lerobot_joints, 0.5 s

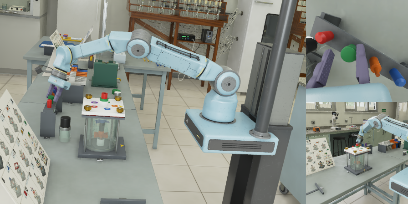R joints 1 68 -26 49 34 68 87, 807 -76 931, 33 27 -91, 64 -77 0, 43. Torso joints 566. Base. Camera 664 1474 1421, -19 -94 -29, -98 16 12
{"j1.pos": 1.2, "j2.pos": 67.8, "j3.pos": -26.0, "j4.pos": 49.4, "j5.pos": 33.8, "j6.pos": 67.7, "j7.pos": 87.0, "grip.pos": 59, "t1.pos": 565.7, "forward.pos": 0.0, "left.pos": 0.0, "turn_left.pos": 0.0}

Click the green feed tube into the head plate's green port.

{"j1.pos": 1.2, "j2.pos": 67.9, "j3.pos": -26.0, "j4.pos": 49.3, "j5.pos": 33.8, "j6.pos": 67.7, "j7.pos": 87.0, "grip.pos": 23, "t1.pos": 565.7, "forward.pos": 0.0, "left.pos": 0.2, "turn_left.pos": 0.0}
